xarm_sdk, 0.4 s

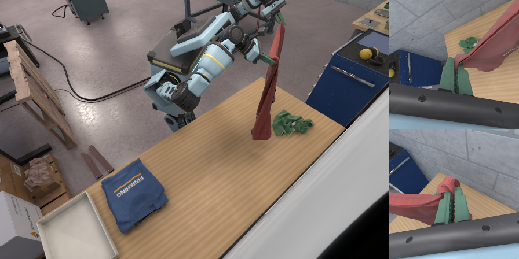R 514 -150 688, 83 22 -51, 26 -97 1, 5. L 520 218 685, 70 -15 -70, -67 -47 -58, 3. Base. Camera 492 -972 1207, -24 55 -80, 93 36 -3
right.set_servo_cartesian([513.6, -149.6, 688.1, 179.4, -59.5, 15.6])
right.set_gripper_position(35)
left.set_servo_cartesian([520.4, 218.2, 685.0, -140.5, -25.3, -74.5])
left.set_gripper_position(21)
base.move(0.0, 0.0, 0.0)

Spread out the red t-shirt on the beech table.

right.set_servo_cartesian([510.0, -153.2, 689.2, 179.7, -59.8, 15.4])
right.set_gripper_position(0)
left.set_servo_cartesian([516.7, 214.8, 687.1, -140.2, -25.4, -74.6])
left.set_gripper_position(0)
base.move(-62.6, -61.0, 10.9)
